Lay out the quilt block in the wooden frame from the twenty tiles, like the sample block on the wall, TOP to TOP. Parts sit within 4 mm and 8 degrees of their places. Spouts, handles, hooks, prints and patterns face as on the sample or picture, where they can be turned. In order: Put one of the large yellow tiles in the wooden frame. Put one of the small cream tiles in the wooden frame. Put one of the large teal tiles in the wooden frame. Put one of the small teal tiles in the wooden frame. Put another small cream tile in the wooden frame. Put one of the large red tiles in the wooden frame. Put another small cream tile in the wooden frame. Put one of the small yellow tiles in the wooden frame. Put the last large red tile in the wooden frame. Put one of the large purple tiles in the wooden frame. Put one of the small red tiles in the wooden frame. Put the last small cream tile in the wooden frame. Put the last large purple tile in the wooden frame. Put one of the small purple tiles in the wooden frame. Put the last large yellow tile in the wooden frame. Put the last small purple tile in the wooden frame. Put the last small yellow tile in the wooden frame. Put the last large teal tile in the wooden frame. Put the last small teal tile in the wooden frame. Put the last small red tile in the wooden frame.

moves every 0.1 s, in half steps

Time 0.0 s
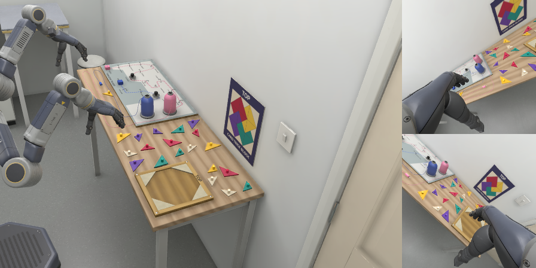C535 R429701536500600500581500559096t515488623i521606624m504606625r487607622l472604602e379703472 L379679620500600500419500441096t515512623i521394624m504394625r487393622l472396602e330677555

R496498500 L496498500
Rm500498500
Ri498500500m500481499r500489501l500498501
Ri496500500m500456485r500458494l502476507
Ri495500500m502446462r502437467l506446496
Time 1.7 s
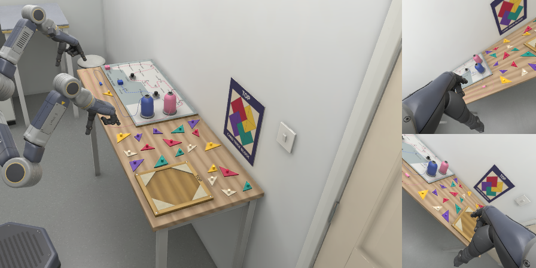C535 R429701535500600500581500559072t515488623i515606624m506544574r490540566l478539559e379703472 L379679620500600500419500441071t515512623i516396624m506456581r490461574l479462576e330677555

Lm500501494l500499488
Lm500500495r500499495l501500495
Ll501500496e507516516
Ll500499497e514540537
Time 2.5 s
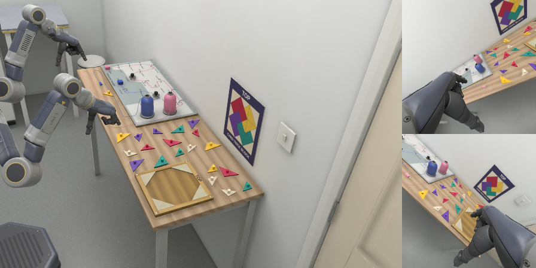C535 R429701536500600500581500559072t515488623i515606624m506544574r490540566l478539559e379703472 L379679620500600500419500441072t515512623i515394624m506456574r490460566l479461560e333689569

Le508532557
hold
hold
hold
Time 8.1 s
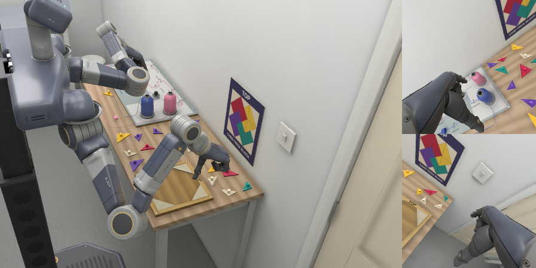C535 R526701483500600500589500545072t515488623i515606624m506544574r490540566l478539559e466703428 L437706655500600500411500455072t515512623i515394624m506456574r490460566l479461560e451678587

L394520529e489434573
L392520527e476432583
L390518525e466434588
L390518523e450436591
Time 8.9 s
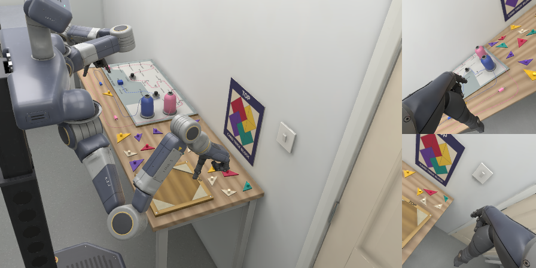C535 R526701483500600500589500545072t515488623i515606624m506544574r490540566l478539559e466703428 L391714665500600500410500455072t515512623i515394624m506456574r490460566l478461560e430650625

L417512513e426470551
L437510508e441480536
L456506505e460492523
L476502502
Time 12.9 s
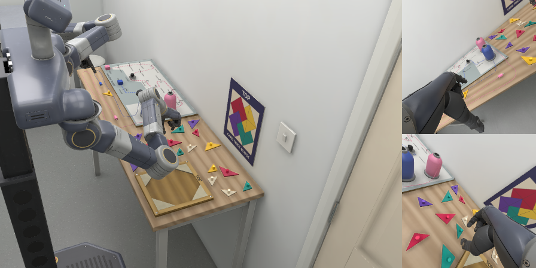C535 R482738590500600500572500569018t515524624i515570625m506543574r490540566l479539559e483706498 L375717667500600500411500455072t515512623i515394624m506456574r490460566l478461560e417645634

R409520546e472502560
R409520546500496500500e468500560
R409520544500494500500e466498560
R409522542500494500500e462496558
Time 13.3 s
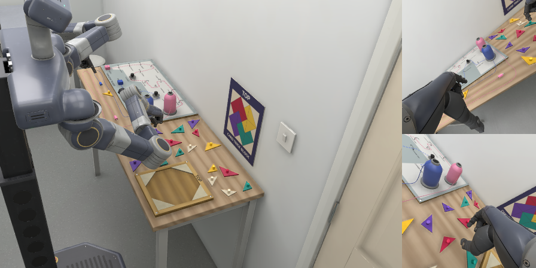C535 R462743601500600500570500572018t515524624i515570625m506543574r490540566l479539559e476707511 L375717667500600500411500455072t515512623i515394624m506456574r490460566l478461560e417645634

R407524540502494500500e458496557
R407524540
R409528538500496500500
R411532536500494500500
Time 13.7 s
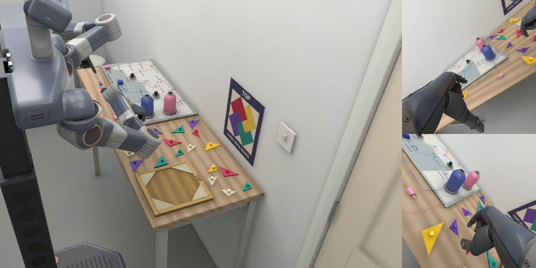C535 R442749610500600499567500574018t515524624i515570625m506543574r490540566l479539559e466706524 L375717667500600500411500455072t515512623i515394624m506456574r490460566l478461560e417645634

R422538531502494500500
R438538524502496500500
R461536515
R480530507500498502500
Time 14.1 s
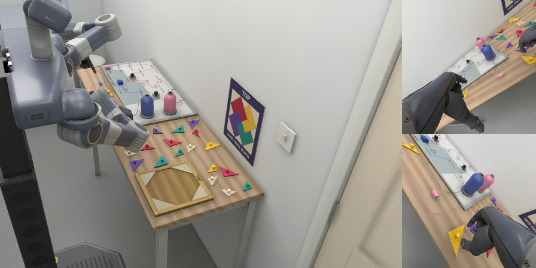C535 R428757617500600500565500576018t515524624i515570625m506543574r490540566l479539559e456706530 L375717667500600500411500455072t515512623i515394624m506456574r490460566l478461560e417645634

R492518499500498502500
R496504498502498500500
hold
hold
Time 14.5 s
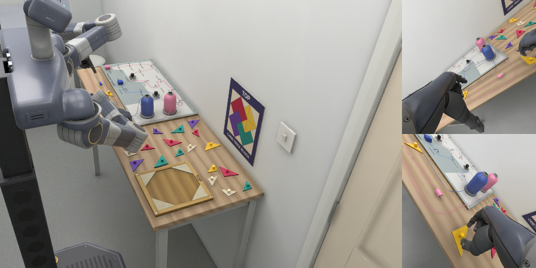C535 R427759617500600500564500577018t515524624i515570625m506543574r490540566l479539559e455707530 L375717667500600500411500455072t515512623i515394624m506456574r490460566l479461560e417645634

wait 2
R500498496
hold
R498498496
R498498496
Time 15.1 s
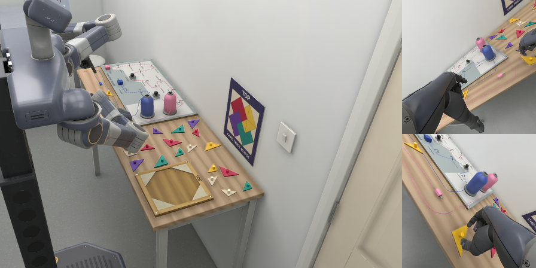C535 R427759617500600500564500577018t515524624i515570625m506543574r490540566l479539559e455707530 L375717667500600500411500455072t515512623i515394624m506456574r490460566l478461560e417645634

hold
hold
R500514496t500507500i500492500e500496502
R500530496t500511500i501488500
R500532496t500510500i501489500
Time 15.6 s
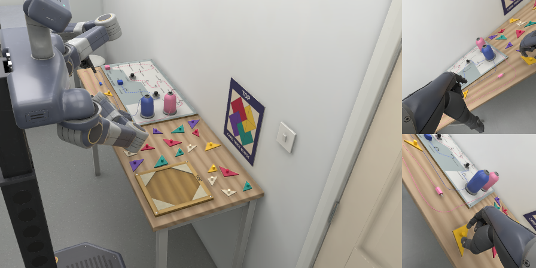C535 R428762617500600500564500577009t515529624i515563626m506543574r490540566l479539559e455707530 L375717667500600500411500455072t515512623i515394624m506456574r490460566l478461560e417645634

R498526496
R500514498
Rt500500499i500497499
Rt500503499i501494498m500500498r500500498l500500498
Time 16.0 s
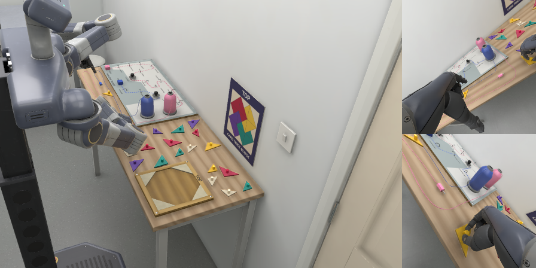C535 R428766616500600500564500577002t515533624i516558626m506543574r490540566l479539559e454708529 L375717667500600500411500455072t515512623i515394624m506456574r490460566l478461560e417645634

Rm500500497r500500497
Rt501505499m500500497r500500497l501500497
Rm500500497r500500497
R500496496m500500497r500500497l500500498
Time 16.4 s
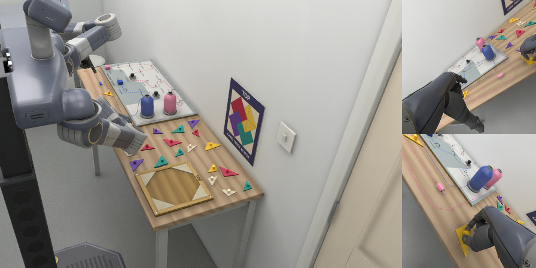C535 R428766616500600500564500577002t515533624i516557625m506543571r490540562l479539556e454708529 L375717667500600500411500455072t515512623i515394624m506456574r490460566l478461560e417645634

R498480496t500505499m500500497l500501498
R502464496
R514446495m500501498r499501499l500501499
R533438488498498500500
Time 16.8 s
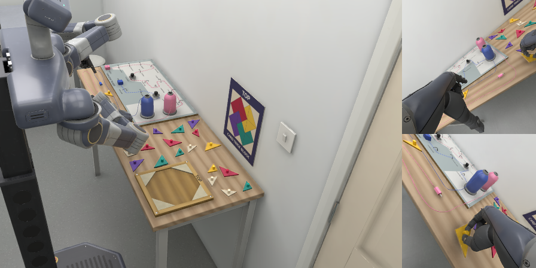C535 R429759616500600500564500577002t515534624i516557625m506544568r490540560l479540554e456707529 L375717667500600500411500455072t515512623i515394624m506456574r490460566l478461560e417645634

R562446478498496500500e552490475
R586462472500494500500m500500499r500501499e563496458
R598478466500494500500e562504446
R601488463500496500500e554506441
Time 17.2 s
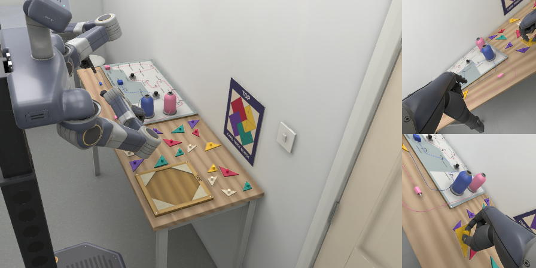C535 R446751611500600500561500579002t515534624i516557625m506545567r490541559l478541554e468706520 L375717667500600500411500455072t515512623i515394624m506456574r490460566l478461560e417645634

R601494461500496500500e548506437
R599496458500496500500e542506435
R597498454500494500500e537506432
R596500450500494500500e533506432
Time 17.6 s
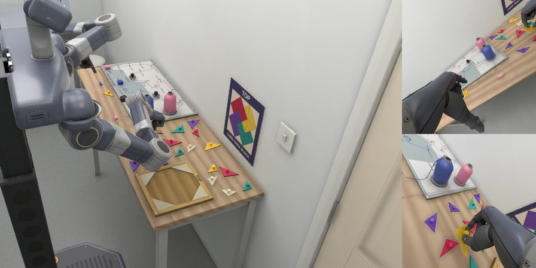C535 R468750602500600500558500581002t515534624i516557625m506544566r490541559l478541554e478708506 L375717667500600500411500455072t515512623i515394624m506456574r490460566l478461560e417645634

R592500444500496500500e529504430
R588498438500496500500
R583498431500494500500
R577498425500494500500
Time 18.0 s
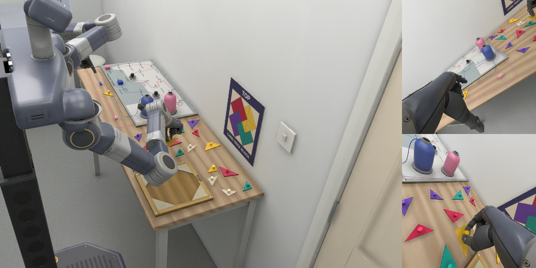C535 R488750589500600500555500584002t515534624i516557625m506545566r490541559l478541554e483710489 L375717667500600500411500455072t515512623i515394624m506456574r490460566l478461560e417645634

R570498416500494500500e507502418
R562498410500494500500e504500414
R552498405500494500500e494504413
R545498401498494500500e484506413
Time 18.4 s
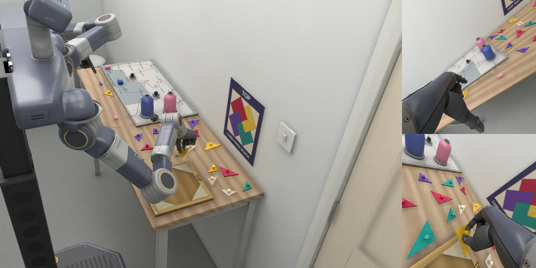C535 R502750571500600500551500586002t515534624i516557625m506544566r490541559l478541554e483711470 L375717667500600500411500455072t515512623i515394624m506456574r490460566l478461560e417646634

R535500396498494500500e476506412
R529502394500496500500e468504412
R523504391500496500500e460502413
R519508393498494500500e455500419
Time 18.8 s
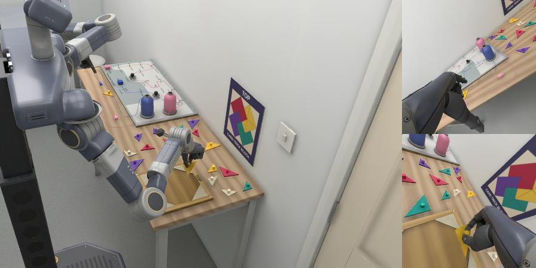C535 R509750548500600500547500588002t515534624i516557625m506544566r490541559l478541554e476712450 L375717667500600500411500455072t515512623i515394624m506456574r490460566l479461560e417645634

R514516407e456500433
R509520422500496500500
R506524446
R502526468498498502500
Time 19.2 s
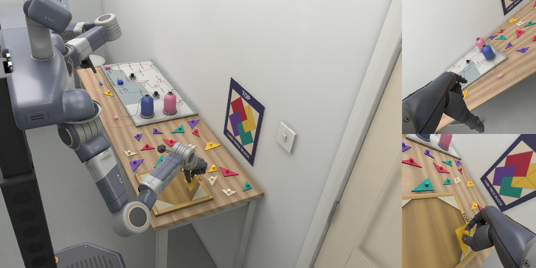C535 R511754531501600500545499589002t515534624i516557625m506544566r490541559l478541554e466713438 L375717667500600500411500455072t515512623i515394624m506456574r490460566l479461560e417645634

R501518486
Rt501505498i500496499
hold
hold
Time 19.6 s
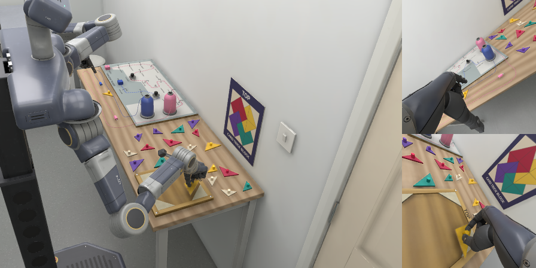C535 R511757530500600499544501590002t516534624i516557625m506544566r490541559l478541554e465713438 L375717667500600500411500455072t515512623i515394624m506456574r490460566l478461560e417645634

R500514500502496498500
R502530502504492498500
R500532502
R500526500
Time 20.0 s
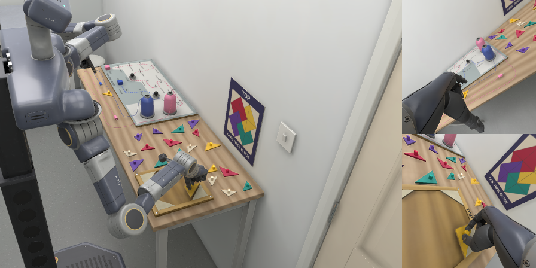C535 R512762530500600501541499591002t516534623i516557626m506544566r490541559l478541554e464714438 L375717667500600500411500455072t515512623i515394624m506456574r490460566l478461560e417645634

R502516498
R502506496
R502500496
hold
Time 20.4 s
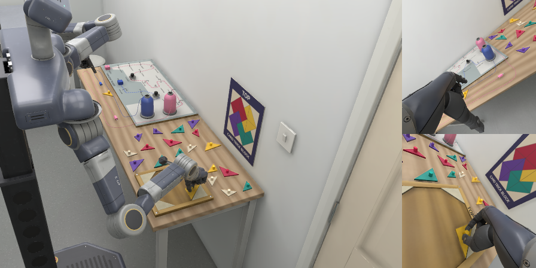C535 R512764530500600501541499591002t516534623i516557625m506544566r490541559l478541554e463715438 L375717667500600500411500455072t515512623i515394624m506456574r490460566l478461560e417645634

hold
hold
Rt500502500i500498500
R498502500t500501500i500501500
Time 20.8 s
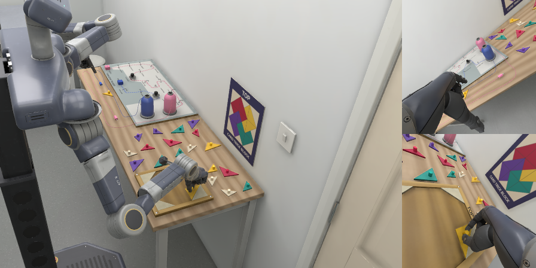C535 R513764530501600501541499591003t516534624i516558626m506544566r490541559l478541554e463715438 L375717667500600500411500455072t515512623i515394624m506456574r490460566l478461560e417645634

Rt500499500i500501500
R498500498t500497500i500503500
Rt500496500i499504500
R498496498t500492500i499510500m500500502r500500502l500500501
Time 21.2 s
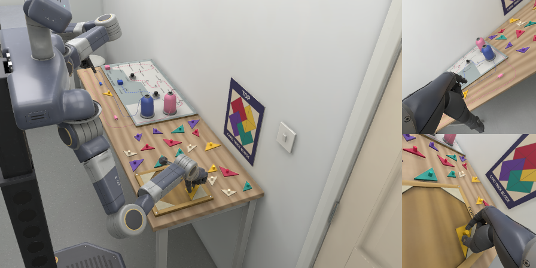C535 R513764530500600501541499591008t515530624i515561626m506544566r490541559l478541554e463715439 L375717667500600500411500455072t515512623i515394624m506456574r490460566l479461560e417645634

R498482498m500498504r500499504l501499503
R502464502i500507500m500499504r500499505l500499504
R517454517500506500500m500499504r500499504l501499503e535482510
R538454533500512500500t500499501r500500502l500500502e552478528
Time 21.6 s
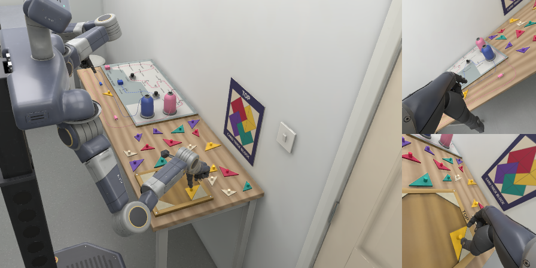C535 R515757533501600501544499590017t515525624i515570626m506543572r490540565l479539558e467713439 L375717667500600500411500455072t515512623i515394624m506456574r490460566l478461560e417646634

R559470552500516500500m500500502r500500502e563478552
R572488565500518500500m500501502r500500501l500500501e566480568
R568502565500518500500e556482570
R557512554500516500500
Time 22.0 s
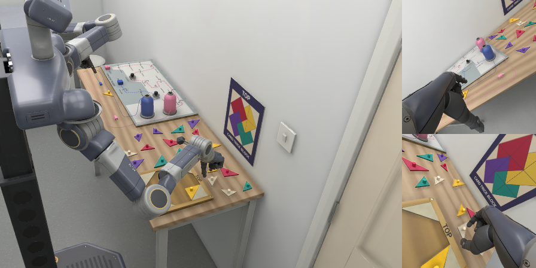C535 R530755546500600500555500584018t515524625i515570626m506544574r490540566l478539559e480708452 L376717667500600500410500455072t515512623i515394624m506456574r490460566l478461560e417645634

R538522533500512498500
R519526515500508498500
R508518505
hold
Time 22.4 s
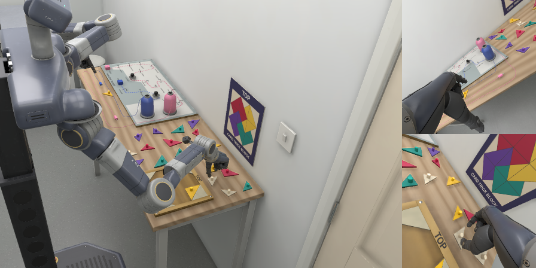C535 R534759550500600500559500581018t515524625i515570626m506544574r490540566l478539559e483708459 L375717667500600500411500455072t515512623i515394624m506456574r490460566l479461560e417645634

R498502498
hold
hold
hold
R498514494500502500500t500509500i500490500
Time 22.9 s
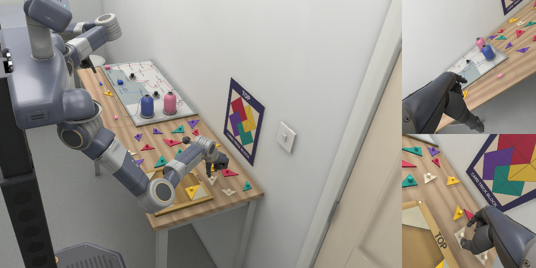C535 R534759550500600500559500581018t515524625i515570626m506544574r490540566l478539559e482708459 L375717667500600500411500455072t515512623i515394624m506456574r490460566l478461560e417645634

R499528492t500504500i500494500
R498530494502502500500t500508498i501492498m500500498r500500498l501500499
R498524498t500505500i501493500m500500501r500500501l501500500
R498514498500500500500t500503500i500496500m500500501r500500501l500500501
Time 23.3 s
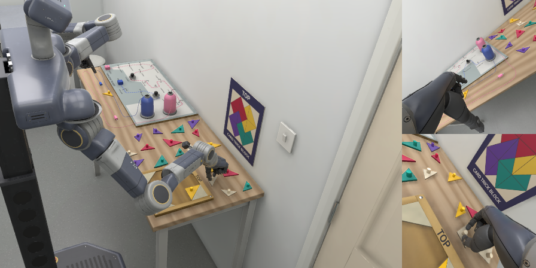C535 R534765549500600501560500580005t515533624i516560625m507544573r490540565l479539559e480711459 L375717667500600500411500455072t515512623i515394624m506456574r490460566l478461560e417645634

Rt500502500i500497500
Ri500497499
Rt500505498i501493498m500500498r500500498l500500498
Ri501494498m500500497r500500497
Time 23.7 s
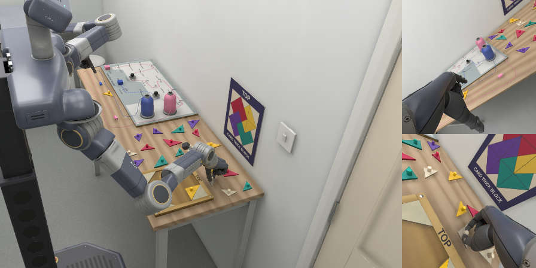C535 R534766549500600500560500580002t515534624i516557625m507544574r490540566l478539559e480711460 L375717667500600500411500455072t515512623i515394624m506456574r490460566l478461560e417645634

Rt500505499m500500497r500500497l501500497
R500496498m500500497r500500497
R500484498m500500497r500500497l501501498
R498468498500502500500m500500497l500500498
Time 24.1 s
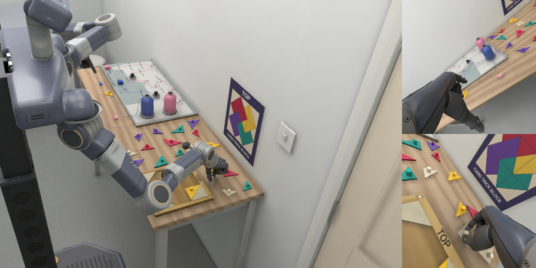C535 R534765549500600500560500580002t515534624i516557625m507544570r490540562l479540556e481711459 L375717667500600500411500455072t515512623i515394624m506456574r490460566l478461560e417645634

R493454491500510500500e507488488
R485450483500518500500m500500498r500501498l500501498e501494482
R472460468500526500500e484508475
R459474453500530500500
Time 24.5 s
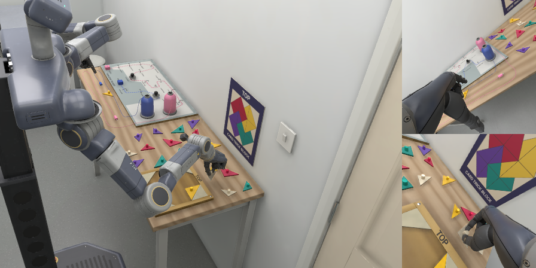C535 R531755546500600500569500572002t515534624i516557625m507544567r490541560l479541554e480710455 L375717667500600500411500455072t515512623i515394624m506456574r490460566l479461560e417645634

R453484447500532500500
R450492445500534500500
R446498442500534500500
R444502440498534502500e437534478
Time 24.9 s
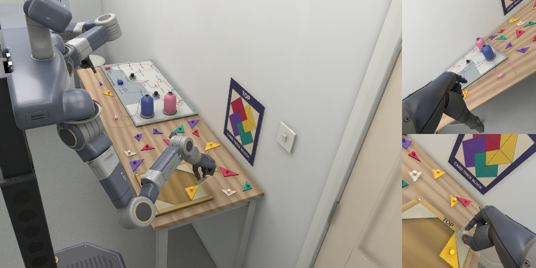C535 R520753534501600501585499552002t515534624i516557625m507544567r490541559l479541554e467719449 L375717667500600500411500455072t515512623i515394624m506456574r490460566l478461560e417645634

R442504440498534502500e433532480
R440506440498532500500e425532481
R444508444500530500500e427526483
R451512453500526502500e439516486
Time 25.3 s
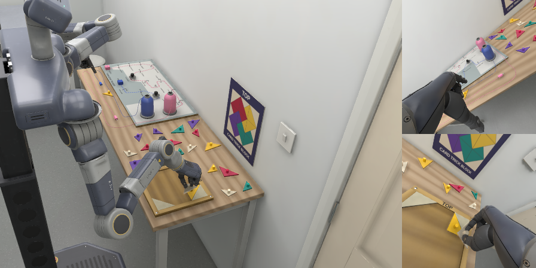C535 R508754522501600501595499530002t515534624i516557625m507544567r490541559l479541554e450725444 L375717667500600500411500455072t515512623i515394624m506456574r490460566l478461560e417646634

R464518466498518502500t502505498m500500499r500501499
R477518478498512502500
R489512489
hold
